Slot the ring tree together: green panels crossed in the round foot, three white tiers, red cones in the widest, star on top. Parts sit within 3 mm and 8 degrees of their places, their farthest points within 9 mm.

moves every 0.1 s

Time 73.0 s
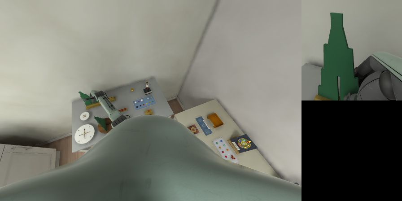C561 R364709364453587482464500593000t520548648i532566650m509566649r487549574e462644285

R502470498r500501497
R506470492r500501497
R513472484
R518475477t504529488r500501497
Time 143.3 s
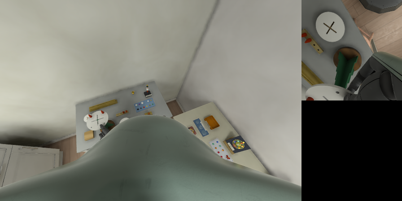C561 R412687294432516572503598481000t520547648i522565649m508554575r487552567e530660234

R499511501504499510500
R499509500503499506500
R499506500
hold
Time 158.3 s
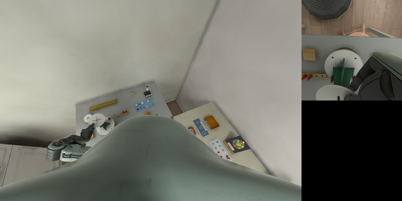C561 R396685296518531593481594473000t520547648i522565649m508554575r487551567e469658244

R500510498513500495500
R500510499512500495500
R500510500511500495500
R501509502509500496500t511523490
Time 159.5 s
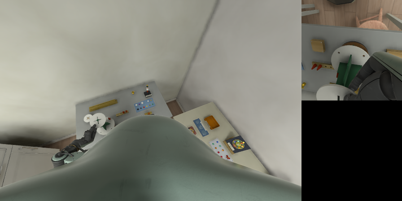C561 R396691296520507598490599495000t521547647i523565649m508554575r487551567e468658241

Rt500499500i499500500
Ri499500500
Ri499501500
Rt501500500i500501500
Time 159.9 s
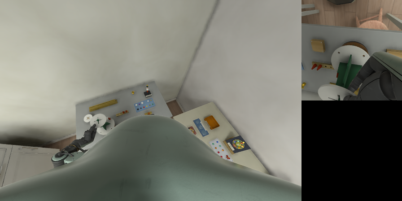C561 R396691296520507598490599495000t520545648i522567650m508554575r487551567e468658241

Rt501498500i500503500
Rt500496500i499504500
hold
Rm500500502r500499503
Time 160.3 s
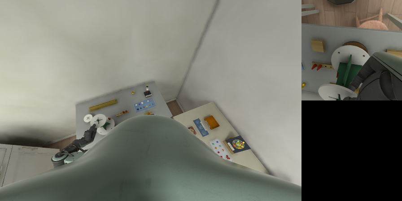C561 R396691296520507598490599495002t520541648i521571650m508554576r487551568e468658241

R500501500i500501500
R500505501497500500500t500499500i500501500m500500502r500498505
R501510501493499499500i500501500m500500502r500499505
R501516502488498499500i500501500m500497505r500499505
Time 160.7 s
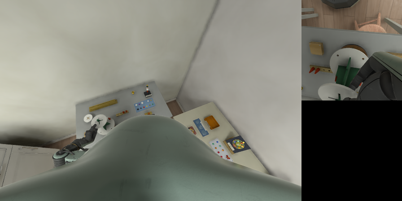C561 R396695296519514597491599488004t520540648i521572650m508554578r487549574e468658242

R501522502485497500500t499499500m500498506r500499504
R502524503484497500500t499499501i500501500m500500503r500499503
R502524503484498499500m500500503r500500502
R501523503487498499500m500500503
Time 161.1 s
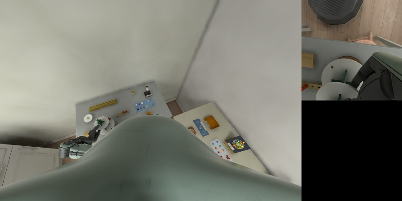C561 R396706297516536592493593465005t520539649i521574650m508552584r487548578e469658245

R500520502492499500500r500500501
R500516501495500501500m500500503r500500501
R500512500497500501500r500500501
R501507500m500500503r500500501
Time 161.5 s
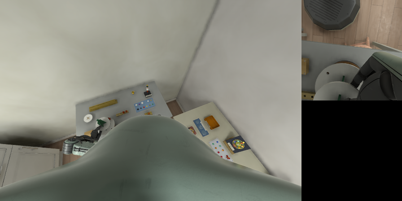C561 R396713297515542590493591459005t520539649i521574650m508552587r487549579e470658246

hold
R500500500
R500500500499500500500t500499500
hold
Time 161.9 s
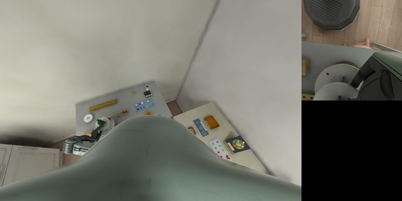C561 R397714297515543589493590458005t520539649i521574650m508552589r487548579e470658246

hold
R499499494
R497499486
R496497481
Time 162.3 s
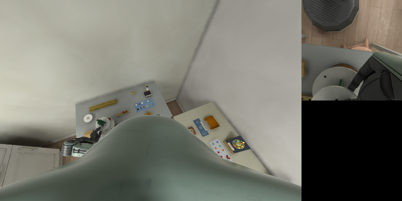C561 R396713293515543589493590458006t519538649i521574650m508552589r487548579e469658245

R497493478r500500501
R497485480
R498479484500500500500
R498481488
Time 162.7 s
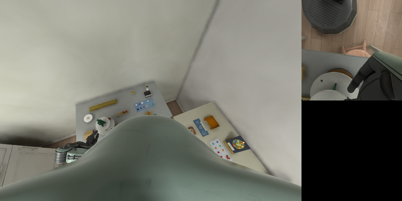C561 R394706285515543589493590458006t519538649i521574650m508552589r487548580e469658243

R499487492
R499494496
hold
hold
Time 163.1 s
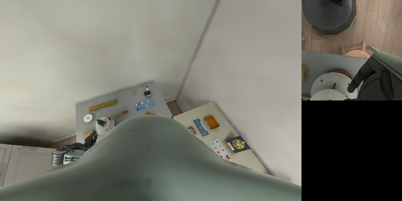C561 R394704284515543589493590458006t519538649i521574650m508552589r487548580e468658243

hold
R498499502501505503500t500496500i499504500
R495498504501510507500t500493500i499507500
R492497506502515511500t500490500i498510500
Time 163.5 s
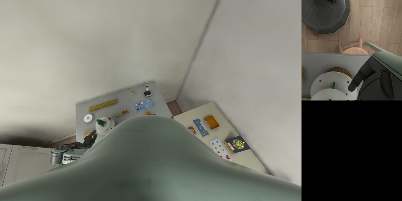C561 R393704284519543588485590460011t519535649i521577650m508552589r487548580e467658243

R490497507502520514500t500489500i499511500
R488497508502522515500t500489500i499511500
R487498510502522515500t500489500i500511500
R485499512502522516500t500489500i500511500
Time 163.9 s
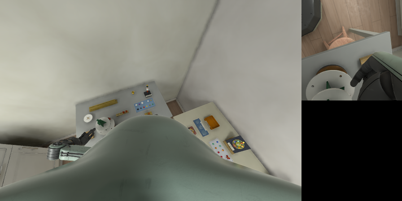C561 R388703289540547579451584475034t519519649i520593650m508552589r487548580e462656245

R484499513502522516500t500489500i500511500
R484500515502522516500t500489500i500511500
R483501516502522516500t500489500i500510500
R481503518501522517500t500489500i500510500
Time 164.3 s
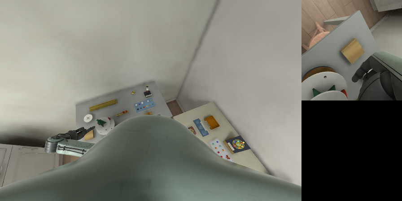C561 R381704295553556564428569499055t519505649i520607650m508552589r487548580e456653248

R480504519501521517500t500489500i500510500
R480504519501521517500t500490500i500509500
R481504519501522517500
R481504520500521518500
